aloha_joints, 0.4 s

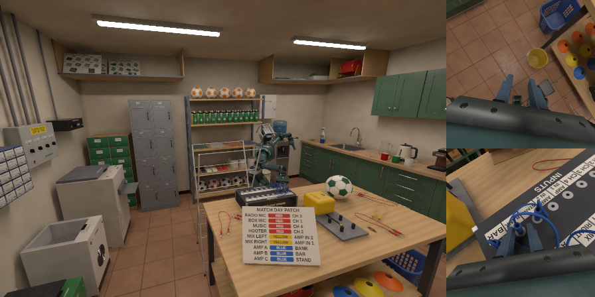R joints 62 82 -45 44 -138 63 -136, 344 -896 121, 12 -74 -67, -99 -17 1, 26. L joints 132 56 -97 121 -77 89 -120, 407 204 239, 43 -4 -90, -9 -100 0, 32. Torso joints 313. Base. Camera 429 -2475 862, -37 90 -23, 93 37 -1
[2.309, 0.979, -1.687, 2.117, -1.346, 1.558, -2.092, 0.29, 1.088, 1.431, -0.777, 0.767, -2.409, 1.100, -2.367, 0.23, 0.313, 0.000, 0.000, 0.000]

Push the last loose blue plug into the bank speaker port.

[2.308, 0.979, -1.688, 2.118, -1.348, 1.556, -2.092, 0.29, 1.086, 1.463, -0.773, 0.837, -2.397, 1.152, -2.349, 0.23, 0.313, 0.000, 0.000, 0.000]
